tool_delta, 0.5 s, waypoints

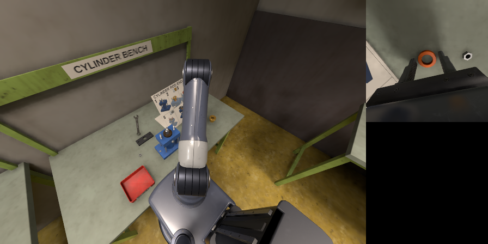R 58 766 532, 0 100 0, 67 0 -74, 54. Base. Camera 780, 0 78 62, 100 0 0

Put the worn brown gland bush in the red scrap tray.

R485500443500500500515
